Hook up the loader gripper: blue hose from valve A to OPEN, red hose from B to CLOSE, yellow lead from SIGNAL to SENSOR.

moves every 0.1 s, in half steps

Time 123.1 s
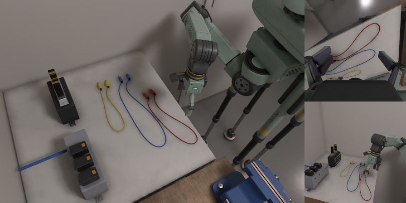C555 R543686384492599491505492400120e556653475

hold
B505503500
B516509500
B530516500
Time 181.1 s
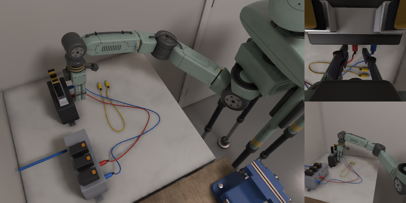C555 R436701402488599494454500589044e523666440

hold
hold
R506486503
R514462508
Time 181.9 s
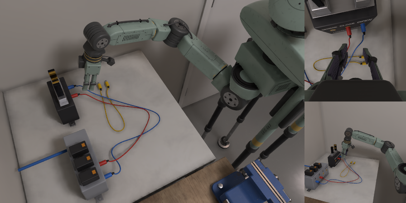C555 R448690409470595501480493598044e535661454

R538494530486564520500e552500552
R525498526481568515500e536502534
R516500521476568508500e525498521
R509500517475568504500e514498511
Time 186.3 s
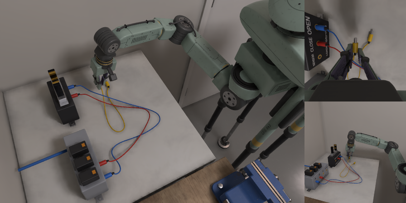C555 R459695411476597506578516560014e541662460

R530458427506444522500
R530472421510438515500e503494500
R527486421514436508500e493490490
R527492421516436504500
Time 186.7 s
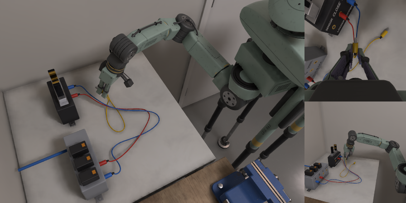C555 R465689395465594500542516590014e542660461

R527498419516436501500
R526504420516436498500
R527506421517436497500e468494464
R527510421515438492500e466494460
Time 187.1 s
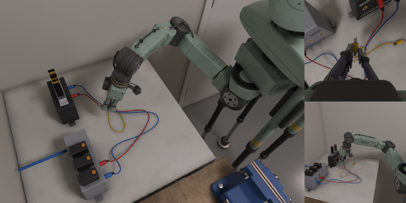C555 R471690377467594495496503600014e536660455

R526518417514440485500e458498449
R523528417512442478500
R509534426509454476500
R494536439506468479500
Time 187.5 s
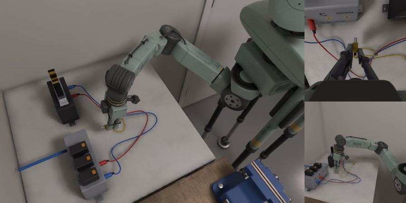C555 R474696361485599494459499591014e526661443

R478528457504482484500
R470520474503494491500
R473510485
R480504489
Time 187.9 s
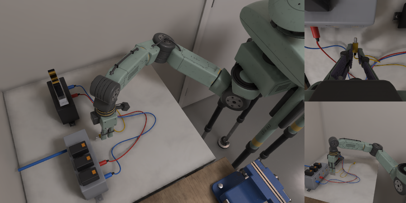C555 R468700356491599495454500589014e520663433

R486498492
R487498493
R490500496
hold
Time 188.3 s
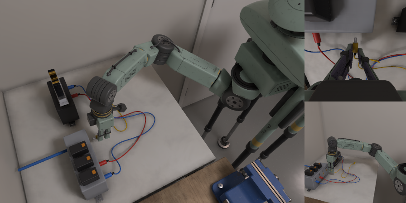C555 R466700354491599495454500589014e519664431

R499500499
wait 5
R499500499
R496500496
R491502495501500501500
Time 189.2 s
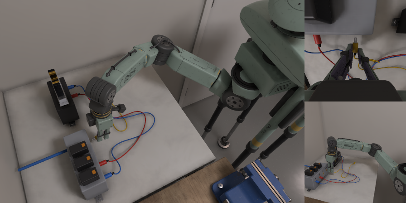C555 R465700354491599495454500589014e518664430

R490504493
R490506493
R490506496
R490504496
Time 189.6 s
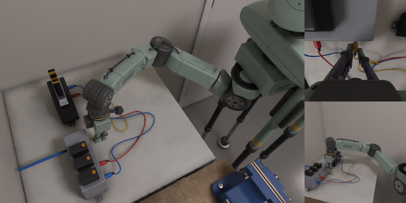C555 R463701353490599495454500589014e517664428

R491502495
R489500495
R489500495
R487500493
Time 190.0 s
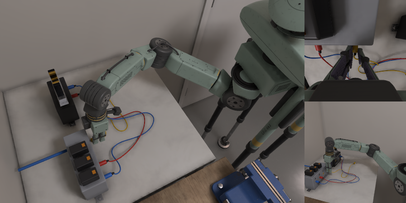C555 R462701352491599496454500589014e517664426

R487500493
R483500492
R486500492
hold
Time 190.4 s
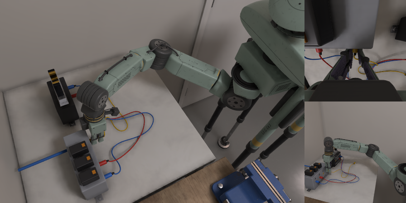C555 R460701351492600496454499589014e516664424

hold
R494500497
R500500500
R501500501
R504500501
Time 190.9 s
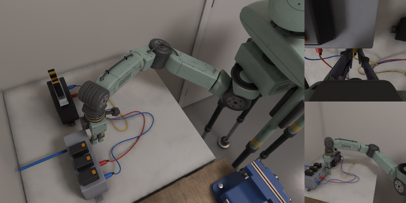C555 R461701351490599496454500589014e516664425

hold
hold
R500500500500500500500
hold
hold
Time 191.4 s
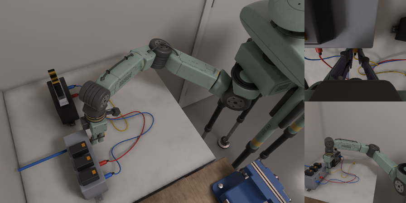C555 R461701351490599495454499589014e516665426

hold
R501500501500500500530
hold
hold
hold
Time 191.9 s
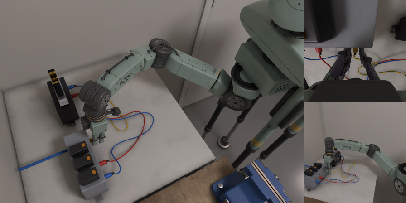C555 R461701351490599495454499589026e516665426

hold
hold
R500498500
R507480504
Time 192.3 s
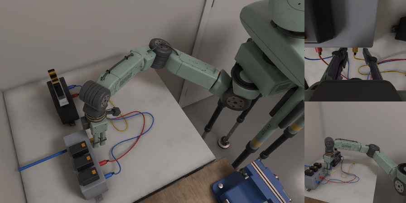C555 R461701351490599495454499589044e516665426

R519458512497502503500
R532446544495516514500
R540450579494534524500e555474599
R535468602491550524500e568484611
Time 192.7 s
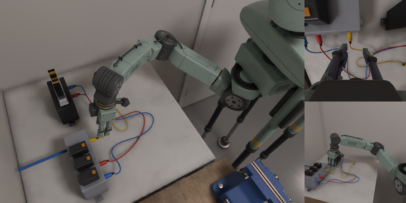C555 R467691360479598494465498594044e523660437

R523484610486562520500e571498606
R507496606483566512500e565506586
R496498603483568506500
R491498596483568503500
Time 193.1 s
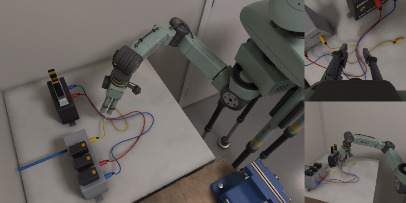C555 R469689383466594497512508599044e537661456

R489500594483568500500
R486502594484566499500e536504534
R486500594484566496500e538494530
R487500598486568495500
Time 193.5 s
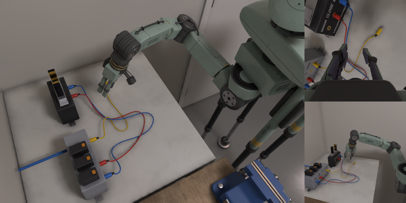C555 R467689403466594502557519580044e545662464

R487502601487568490500
R490508595490558485500
R494514579495546482500
R496524554498528484500e499498499
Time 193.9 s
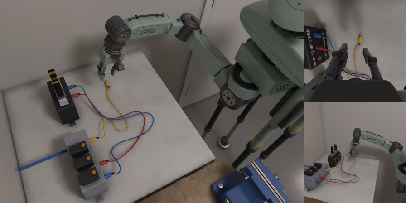C555 R465690423478597507587516546044e548662467

R499532524501512493500
R500532508501504499500
R501526501
R500518500500500500500
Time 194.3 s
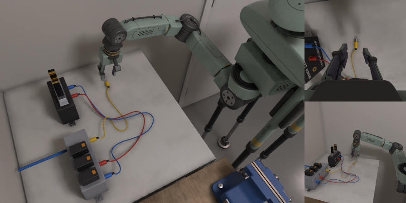C555 R465697426482598508590514541044e548664467

R500512500
R499506499
hold
R500500500
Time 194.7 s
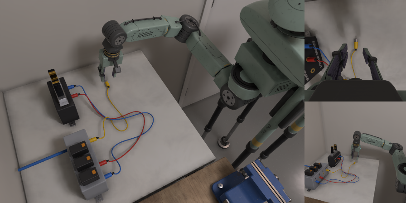C555 R464698426482598508590513541044e548665468

hold
R500502500501500499487
R498514496500500492500e493486490
R494532492500500483500e482478481
R493546490501502482500e474492478
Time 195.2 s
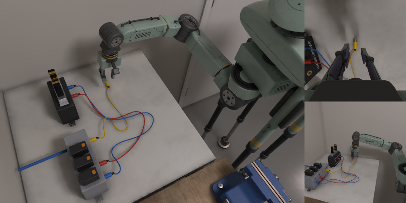C555 R464702425488599508591508541031e546663466

R493556490500502483500e473512482
R497554494500500489500
R499540499
R500522500500500500500
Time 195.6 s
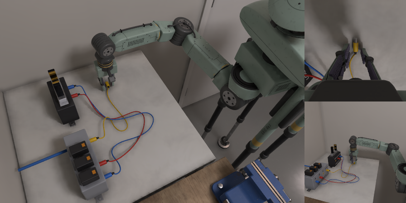C555 R463712424497600508591500541031e542666463

R501514499
R500508500
hold
hold
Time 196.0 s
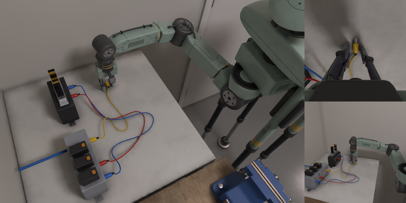C555 R463713424496600508591500540031e542667464

R500506500500500500469
hold
hold
hold
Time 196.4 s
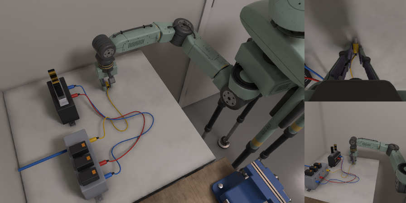C555 R463714424496600507592501540015e543667464

R503504500
hold
hold
hold
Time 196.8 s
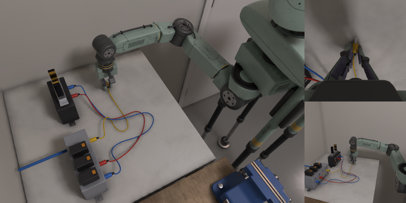C555 R463714424496600507592501540014e543667464

R501496501
R501478501
R500450497502494504500
R500418489502482516500e517462502
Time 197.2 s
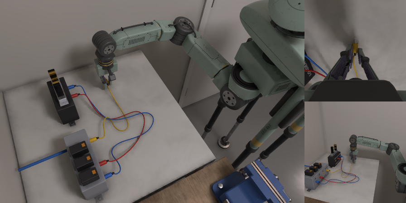C555 R463707423494599508590502543014e543665463

R499408480502468527500e530462512
R499420475505454532500e537472519
R495444470508446529500e530488518
R493466469513442521500e512498508
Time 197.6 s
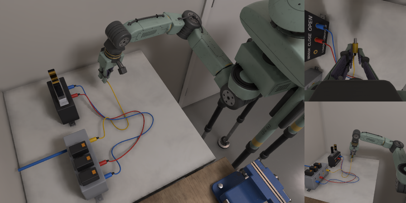C555 R462691418470595506568517572014e549659466

R492478468516438512500e501500501
R492488468519438507500e494496495
R492496468518438501500
R492500468521438498500
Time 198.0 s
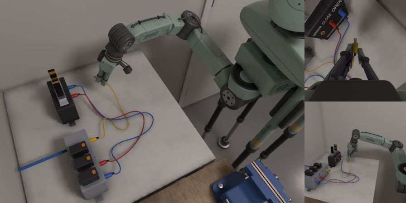C555 R461689411464593504527507596014e548659466

R491504466521436495500
R491506466518436492500e477498481
R491512466514438488500
R489522468508442480500
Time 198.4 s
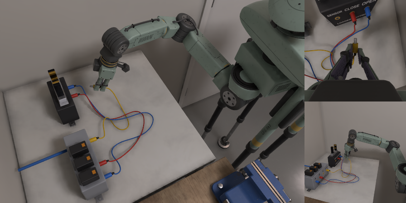C555 R459691404470595500481494598014e543660461

R484532468505448474500
R475534468501458473500
R468532470499472477500
R465524476501488487500
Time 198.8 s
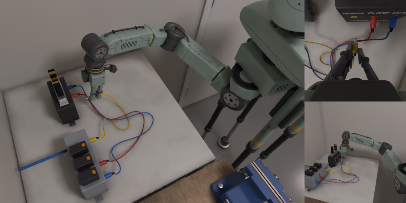C555 R453698397489599494455500589014e531664452

R468516481503496494500
R477506487e481496474
R481502491e490490482
R486500495e493492487
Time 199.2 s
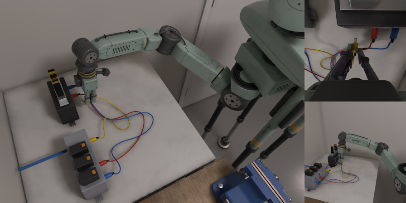C555 R448700394491599495454500589014e527664445

R489500495
R493500496
R497500497
hold
hold
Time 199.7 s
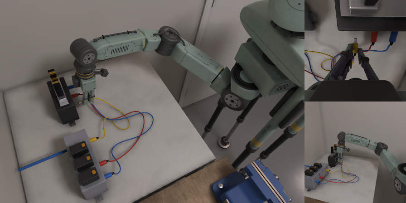C555 R447700394490599495454500589014e526663444

R499500501
hold
R499500499501500499500
R496500496
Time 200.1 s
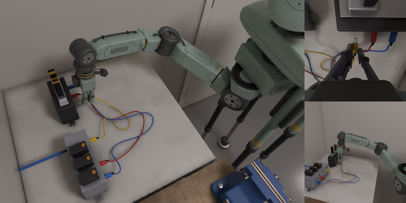C555 R446700394491599496454500589014e525663443

R491502495
R490502493500500497500
R490502493
R490502493
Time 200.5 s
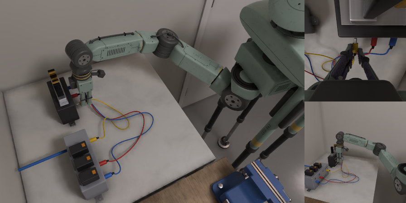C555 R444700392492600496454500589014e523663440

R491504495
R491504495
R490504496
R490502496
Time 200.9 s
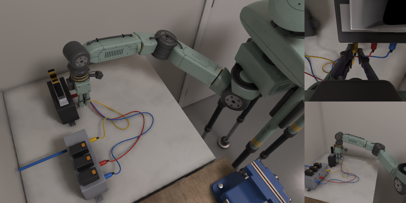C555 R442701391493600496454500589014e522664438

R490500496
R489500495
R487500493
R486500495
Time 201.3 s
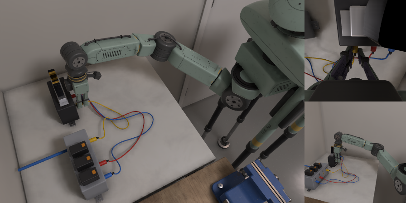C555 R441700390494600496454501589014e521664436

R483500492
R484500493500500503500
hold
hold
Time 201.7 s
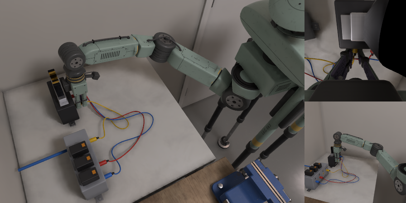C555 R440700390494600496454500589014e520664434

R494500497
R497500500
R501500501
R501500501
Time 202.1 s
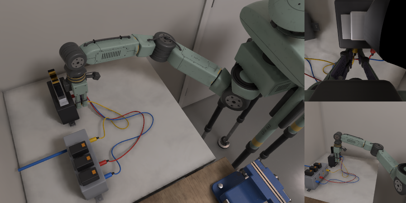C555 R440701390492600496454500589014e521664435

R501500501
hold
hold
R501500501500500500530
hold
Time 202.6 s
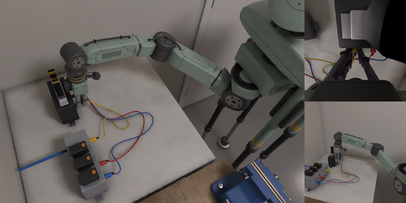C555 R440701390492600496454500589017e521664436

hold
hold
hold
hold
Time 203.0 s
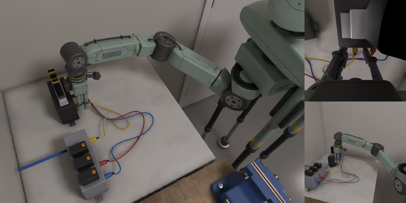C555 R440701390492600496454500589044e521664436

hold
hold
R506488503
R513468507497500503500
R532450516497500509500
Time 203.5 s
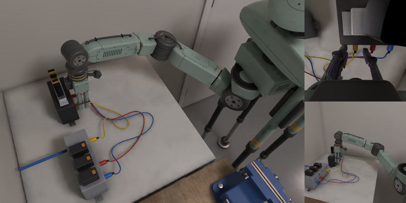C555 R442698391491600495454500589044e522663437

R553438528500500511500e547470561
R572436538503500514500e560468573
R585442541505502515500e570470577
R588452544506502514500e574476573
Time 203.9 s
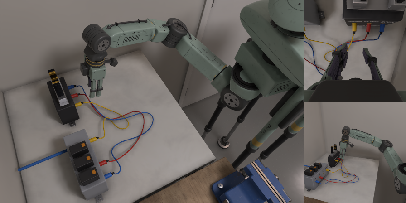C555 R456685398480598497455493589044e534657452

R589454546507500513500e577478567
R583458543507500513500e571484556
R573464536506500511500e566486546
R556474528504500507500
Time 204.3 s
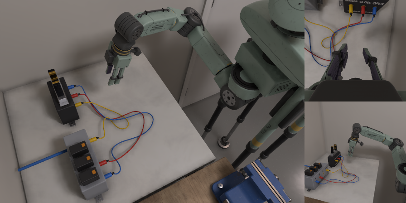C555 R473676407470595502456484588044e550653465

R539482520504500504500
R524488512
R510494504500500500500
hold
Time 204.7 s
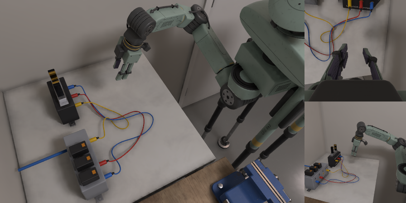C555 R479673410467594504457481588044e555653468

hold
hold
hold
hold
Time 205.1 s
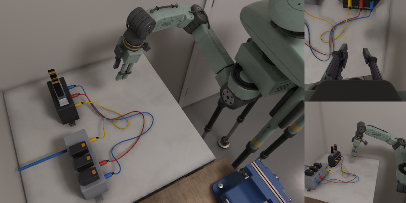C555 R479673409468595504457482588044e555653467

hold
hold
hold
hold
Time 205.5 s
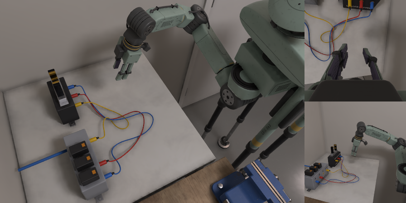C555 R479673409468595504457482588044e555653467

done
